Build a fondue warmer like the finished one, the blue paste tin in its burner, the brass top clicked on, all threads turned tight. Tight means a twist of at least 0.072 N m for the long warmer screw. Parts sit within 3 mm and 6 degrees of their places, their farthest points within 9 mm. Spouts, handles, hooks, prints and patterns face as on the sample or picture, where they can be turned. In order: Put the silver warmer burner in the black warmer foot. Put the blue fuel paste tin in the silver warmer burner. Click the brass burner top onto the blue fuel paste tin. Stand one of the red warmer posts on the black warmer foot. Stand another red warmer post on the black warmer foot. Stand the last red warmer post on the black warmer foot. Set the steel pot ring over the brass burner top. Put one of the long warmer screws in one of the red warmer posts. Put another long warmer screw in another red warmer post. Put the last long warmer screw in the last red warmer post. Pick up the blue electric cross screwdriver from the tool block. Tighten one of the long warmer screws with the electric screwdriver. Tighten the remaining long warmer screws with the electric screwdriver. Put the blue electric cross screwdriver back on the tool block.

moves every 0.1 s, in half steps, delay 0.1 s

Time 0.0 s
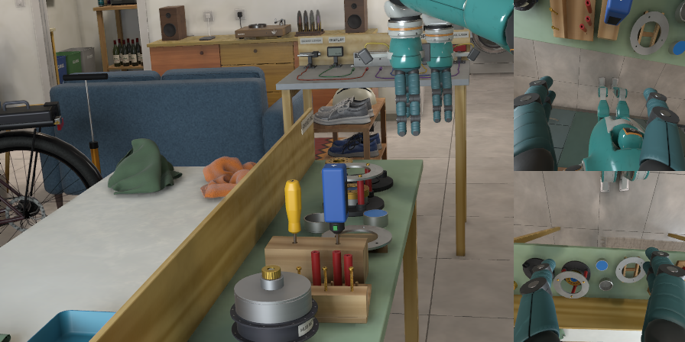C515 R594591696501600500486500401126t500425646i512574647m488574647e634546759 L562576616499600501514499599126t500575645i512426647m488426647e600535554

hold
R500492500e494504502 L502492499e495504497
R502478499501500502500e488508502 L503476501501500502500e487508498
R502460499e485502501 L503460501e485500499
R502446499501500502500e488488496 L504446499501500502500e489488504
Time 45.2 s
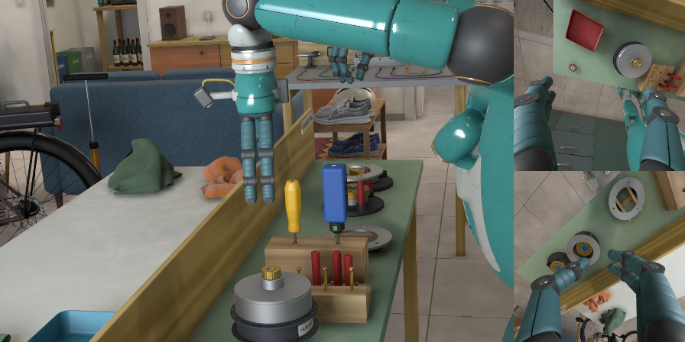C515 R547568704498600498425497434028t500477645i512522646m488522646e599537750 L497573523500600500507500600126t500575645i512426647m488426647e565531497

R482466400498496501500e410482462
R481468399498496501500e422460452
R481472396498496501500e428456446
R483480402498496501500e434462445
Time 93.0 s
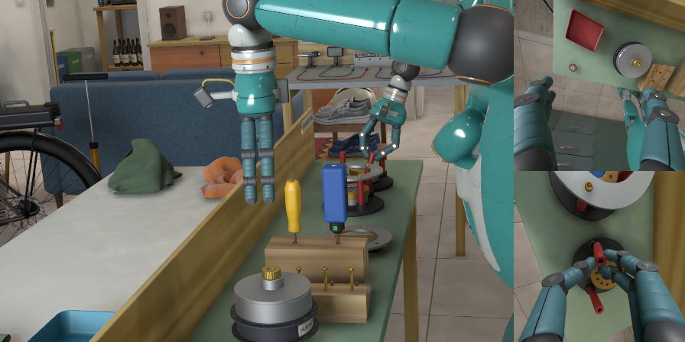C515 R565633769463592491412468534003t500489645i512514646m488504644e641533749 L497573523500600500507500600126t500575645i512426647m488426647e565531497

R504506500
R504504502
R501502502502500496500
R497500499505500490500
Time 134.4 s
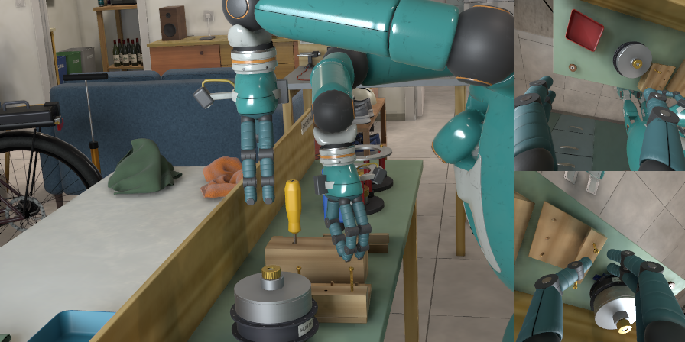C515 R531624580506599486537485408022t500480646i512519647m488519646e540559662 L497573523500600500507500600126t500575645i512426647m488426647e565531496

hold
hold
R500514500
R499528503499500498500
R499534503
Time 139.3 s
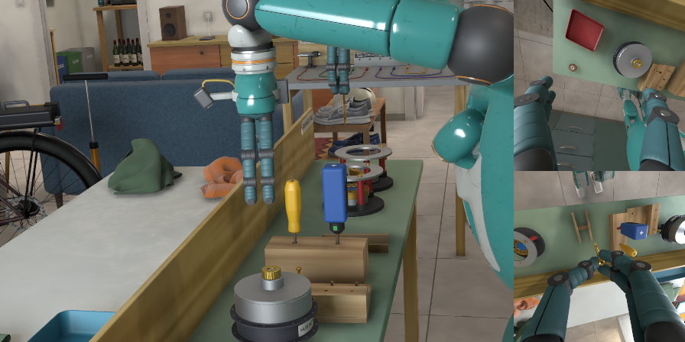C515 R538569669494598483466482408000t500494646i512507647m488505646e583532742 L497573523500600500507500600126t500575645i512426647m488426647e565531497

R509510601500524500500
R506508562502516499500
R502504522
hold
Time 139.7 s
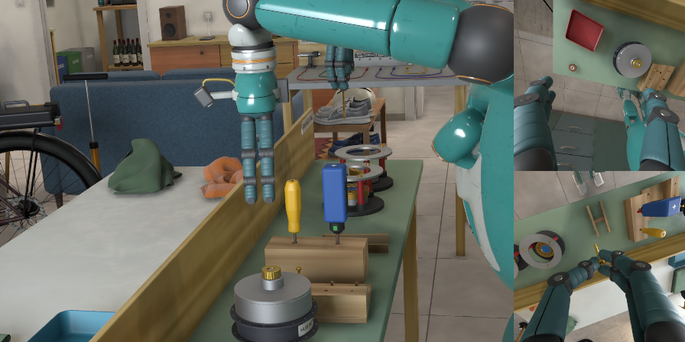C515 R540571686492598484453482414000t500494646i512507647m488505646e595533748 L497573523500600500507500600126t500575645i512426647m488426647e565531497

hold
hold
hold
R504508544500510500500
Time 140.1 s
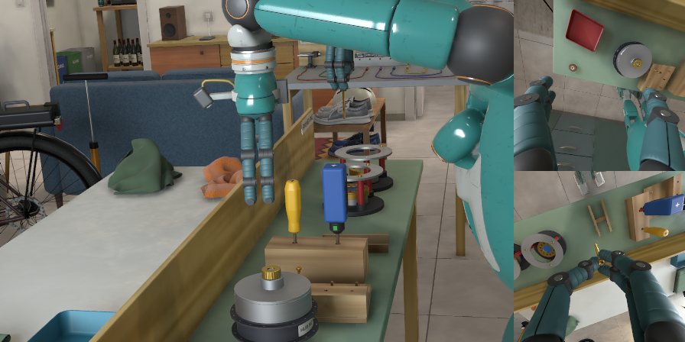C515 R540571686492598485453483413000t500494646i512507647m488505646e595533748 L497573523500600500507500600126t500575645i512426647m488426647e565531497

R508516592500522500500
R513522610499526503500
R512524608499526503500
R511526607500526500500
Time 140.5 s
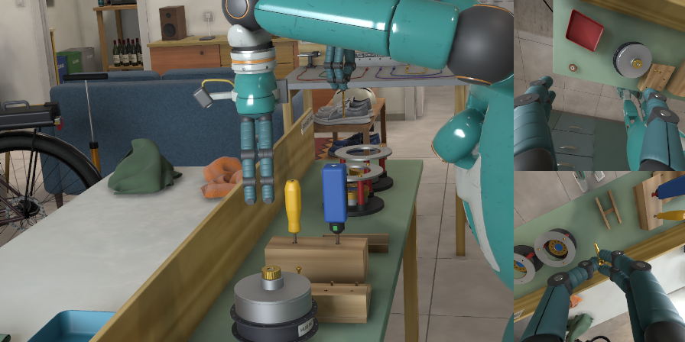C515 R541575705489598485440482422000t500494646i512507647m488505646e613533751 L497573523500600500507500600126t500575645i512426647m488426647e565531497

R510528605502526499500
R510532605502524499500
R511532607500524500500
R511534604501526502500
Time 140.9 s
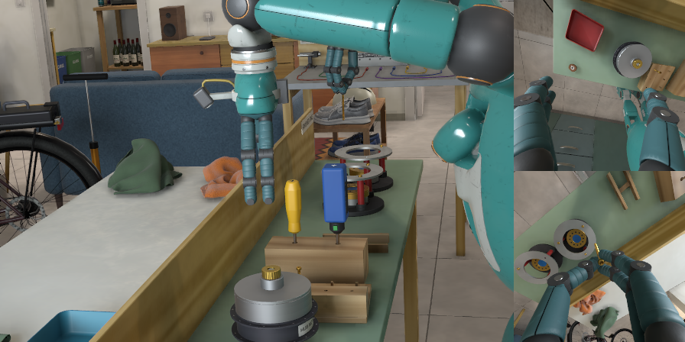C515 R543581729487598488426482435000t500494646i512507647m488505646e626531751 L497573523500600500507500600126t500575645i512426647m488426647e565531497

R511536604501526502500
R510538602500524500500e516504499
R508540602500524500500
R508542602503526501500
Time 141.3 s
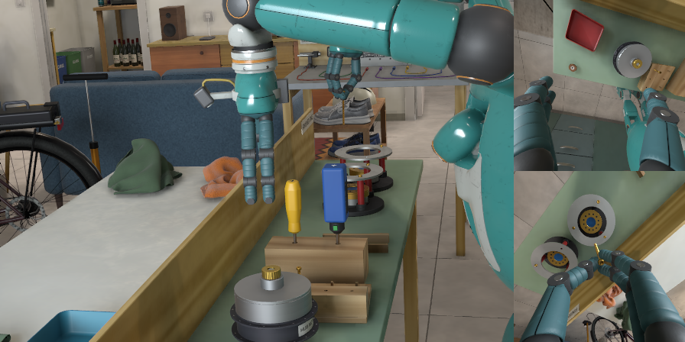C515 R545590752484598490415481450000t500494646i512507647m488505646e629531750 L497573523500600500507500600126t500575645i512426647m488426647e565531497

R511544600503524501500
R511546600501524502500
R509548596500524500500
R507552593500522500500
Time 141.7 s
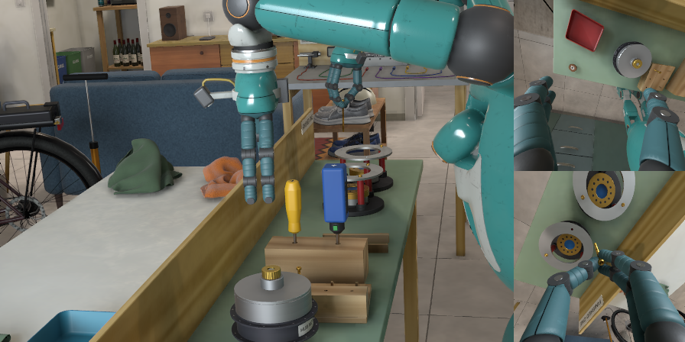C515 R547600774482598493408481467000t500494646i512507647m488505646e626533751 L497573523500600500507500600126t500575645i512426647m488426647e565531497

R506552584503520501500
R506546558503514501500
R503536531501508502500
R501520513
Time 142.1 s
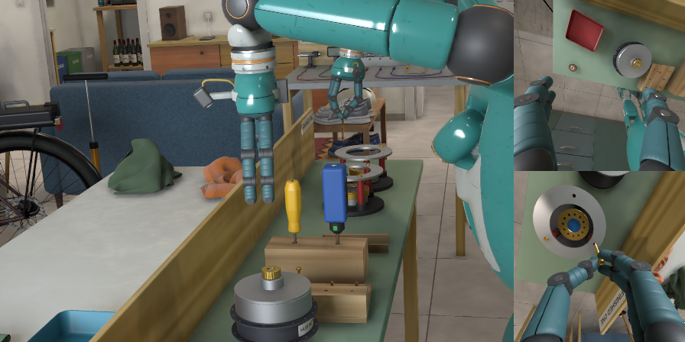C515 R548610790481598496404481479000t500494646i512507647m488505646e621537753 L497573523500600500507500600126t500575645i512426647m488426647e565531497

hold
hold
hold
hold
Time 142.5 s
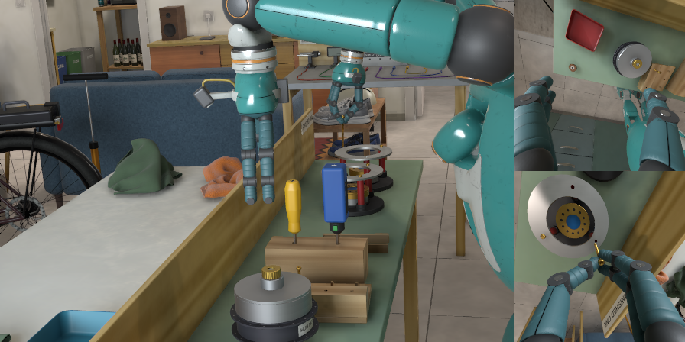C515 R548612791481598496404481479000t500494646i512507647m488505646e621537753 L497573523500600500507500600126t500575645i512426647m488426647e565531497

hold
R500500500
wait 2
R499500498501500497500
R496502493501500494500
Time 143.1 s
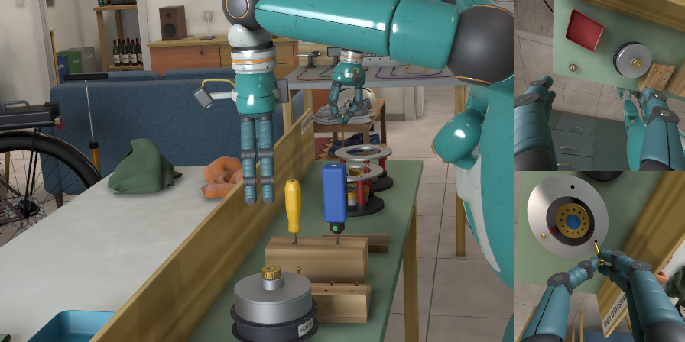C515 R548612791482598497404481479000t500494646i512507647m488505646e621537753 L497573523500600500507500600126t500575645i512426647m488426647e565531497

R494504490503500493500
R495504492504500495500
R496504498
R498504501
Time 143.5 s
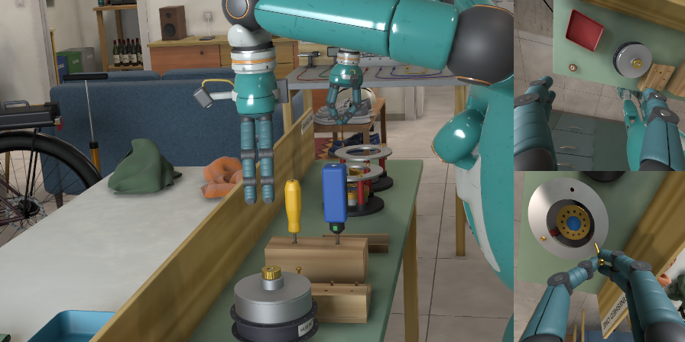C515 R547613789485599499403485479000t500494646i512507647m488505646e619537753 L497573523500600500507500600126t500575645i512426647m488426647e565531497

R501506502
R498506501
R498506501
R498506501
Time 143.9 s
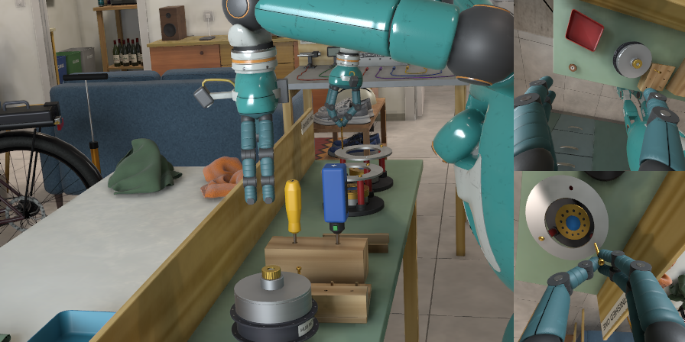C515 R547614789485599498403485479000t500494646i512507647m488505646e619538753 L497573523500600500507500600126t500575645i512426647m488426647e565531497

R501506502
R501506502
R501506502
R500508500
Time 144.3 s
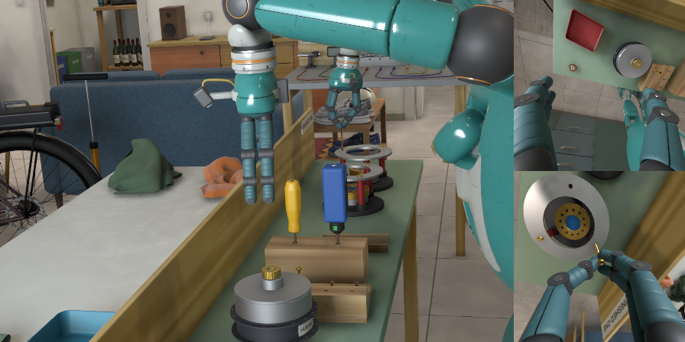C515 R547616790485599498403485479000t500494646i512507647m488505646e618538753 L497573523500600500507500600126t500575645i512426647m488426647e565531497

R501510497
R501508497
hold
hold
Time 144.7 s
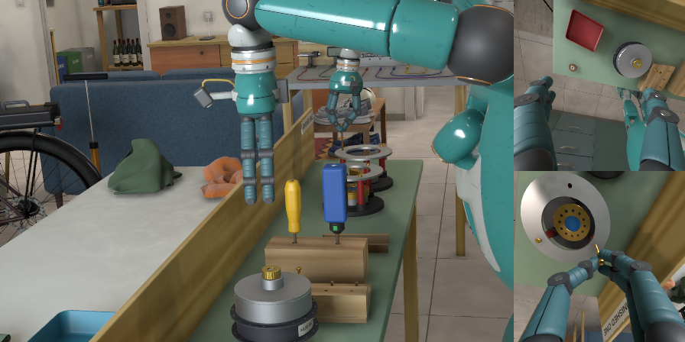C515 R547617789485599498403485479000t500494646i512507647m488505646e618538753 L497573523500600500507500600126t500575645i512426647m488426647e565531497

R500514500
R500528500
R500536500
R500538500
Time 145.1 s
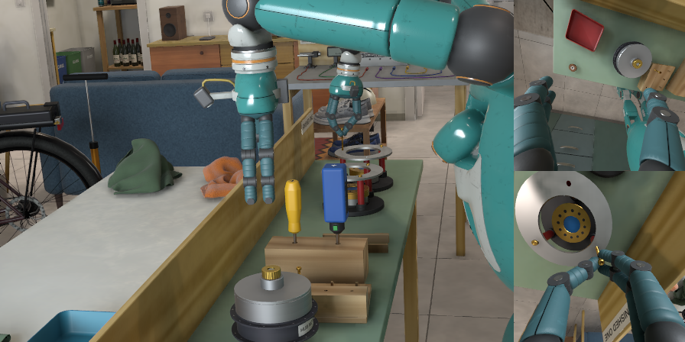C515 R547622789485599498403485479000t500494646i512507647m488505646e617540754 L497573523500600500507500600126t500575645i512426647m488426647e565531497

R500536500
R500530500
R498516501
hold
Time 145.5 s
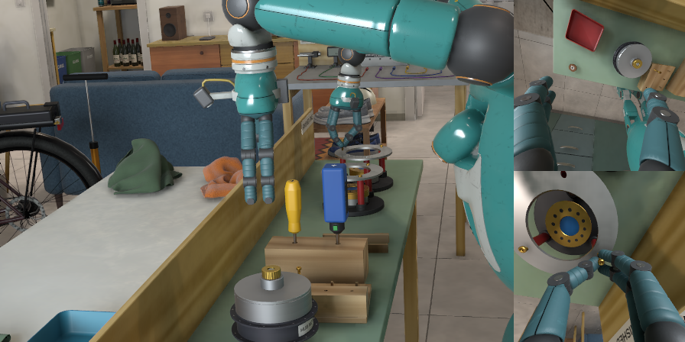C515 R547628789485599498403485479000t500494646i512507647m488505646e615542754 L497573523500600500507500600126t500575645i512426647m488426647e565531497

hold
Rt500502499i500496498
R500498500t500501500i500499500
Rt500499500i500501500m500501500
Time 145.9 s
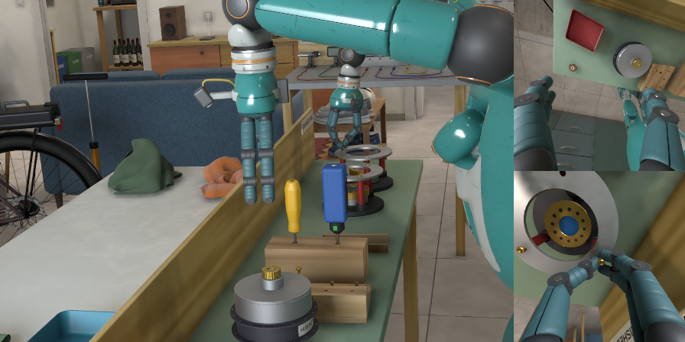C515 R547628789485599498403485479000t500493646i512507647m488504646e615542754 L497573523500600500507500600126t500575645i512426647m488426647e565531497

R500496500t500498500i500503500m500503500
Rt500497500i500504500m500504500
Rt500495500i500504500m500505500
Rt500489500i500510500m500511501
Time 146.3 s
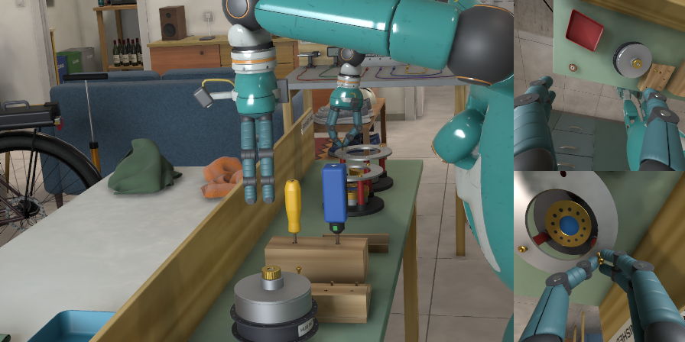C515 R547628789485599499403485479002t500490646i512511647m488508646e616542754 L497573523500600500507500600126t500575645i512426647m488426647e565531497

Rm500510500
Ri500506499m500508500
hold
hold
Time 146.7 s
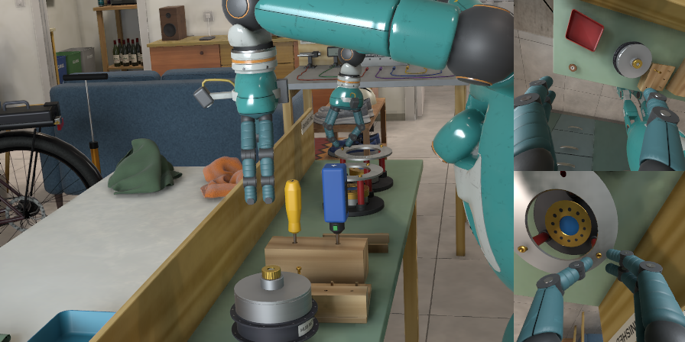C515 R547628789485599498403485479020t500481646i512518646m488517646e616542754 L497573523500600500507500600126t500575645i512426647m488426647e565531497

R500496500
R500488496t500499499m500501500
R492476477
R483466454
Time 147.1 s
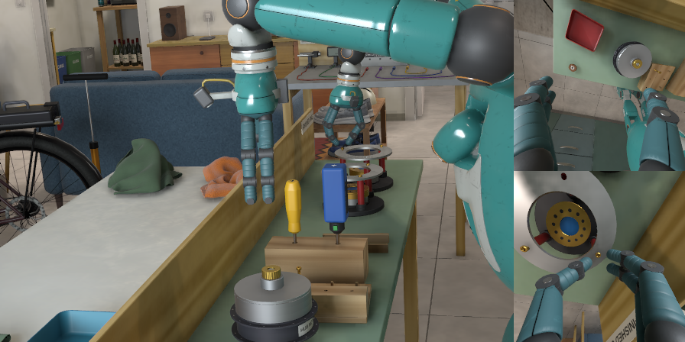C515 R546625787485599498403485479021t500480645i512518646m488518646e617540754 L497573523500600500507500600126t500575645i512426647m488426647e565531497

R473462432
R467460414
R466460405
R465464404
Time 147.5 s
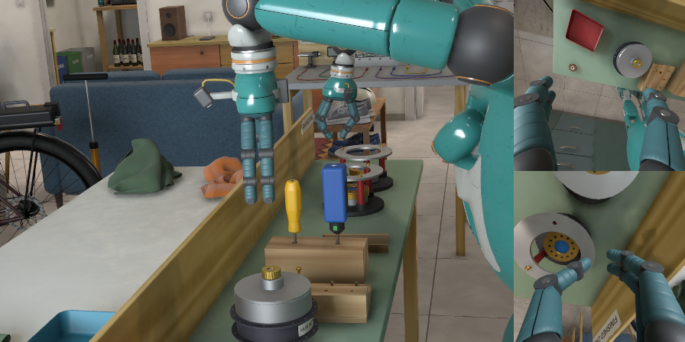C515 R540616770485599499403485479022t500480645i512518646m488519646e619537753 L497573523500600500507500600126t500575645i512426647m488426647e565531497

R465466404
R468468404
R469468402
R470468403498502501500
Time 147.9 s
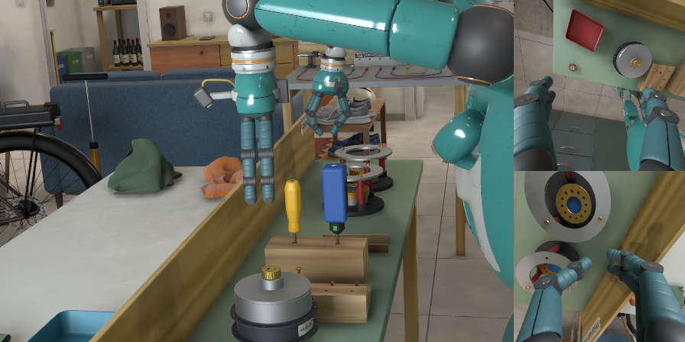C515 R533609748485599499403485479022t500480645i512518646m488519646e616537753 L497573523500600500507500600126t500575645i512426647m488426647e565531497

R470470401e465500496
R470472401
R471472398
R475478400
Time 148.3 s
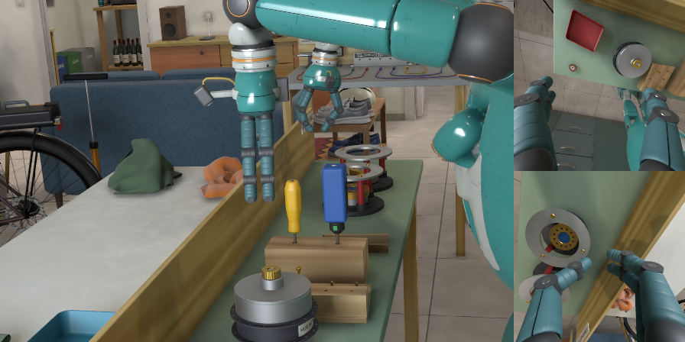C515 R527603726485599498403485480022t500480645i512518646m488519646e607538752 L497573523500600500507500600126t500575645i512426647m488426647e565530497

R474474398
R475476397
R477478396497500499500e432500479
R478480398e427496471
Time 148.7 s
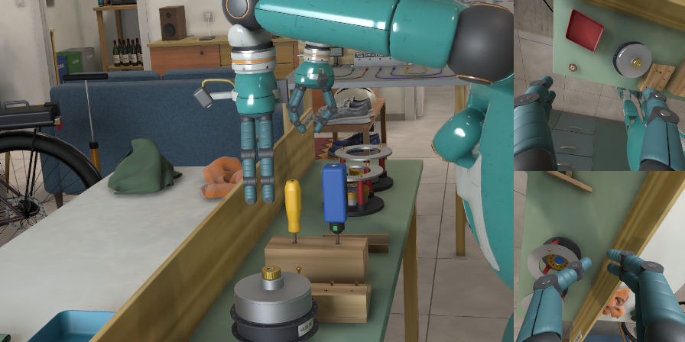C515 R522597704485599498403485480022t500480645i512518646m488519646e592539748 L497573523500600500507500600126t500575645i512426647m488426647e565531497

R477482396498500501500
R480480397
R481486396
R480488394
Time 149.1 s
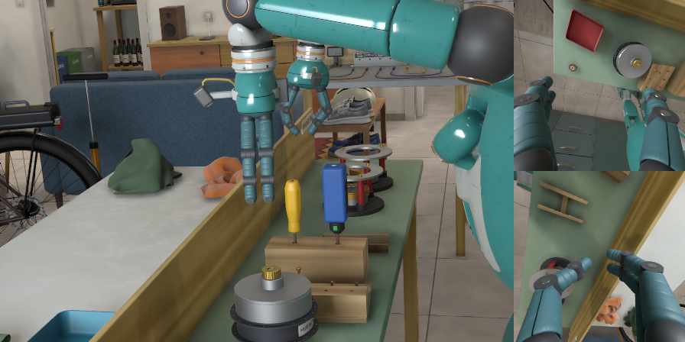C515 R518593681485599498403485480022t500480645i512518646m488519646e575539739 L497573523500600500507500600126t500575645i512426647m488426647e565531497

R482490393e425492438
R484492392e432490434
R485494394498500501500e436494429
R485496394e440496424
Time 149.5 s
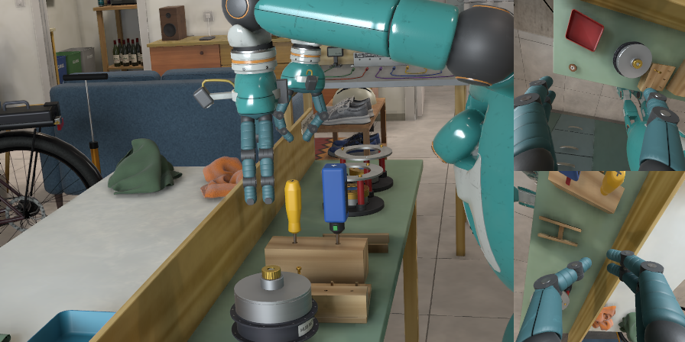C515 R514591657485599497403485480022t500480645i512518646m488519646e560537724 L497573523500600500507500600126t500575645i512426647m488426647e565531497

R488504394e443500420
R488506392e449502416
R489510393498500501500e454504413
R492514394e462504410
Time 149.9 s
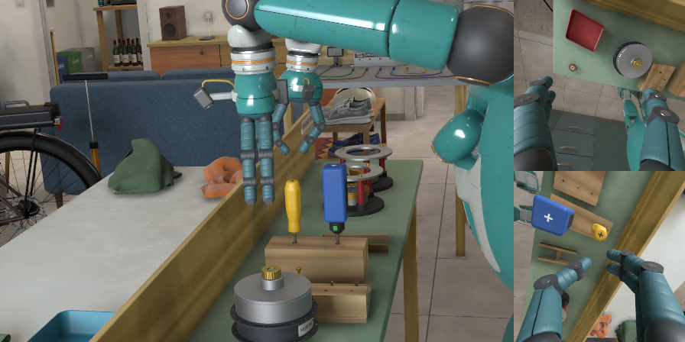C515 R512592633485599497403485480022t500480645i512518646m488519646e548537705 L497573523500600500507500600126t500575645i512426647m488426647e565531497

R494524397e467512410
R492526398e473512408
R494538400e478520410
R496546403e482526412
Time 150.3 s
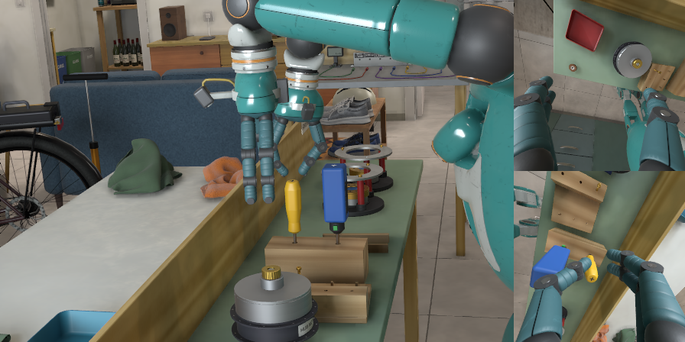C515 R510599611485599497403485480022t500480645i512518646m488519646e541541685 L497573523500600500507500600126t500575645i512426647m488426647e565531497

R497554409e490530417
R499566416e493538422
R498574430e499542432
R499580442498500501500
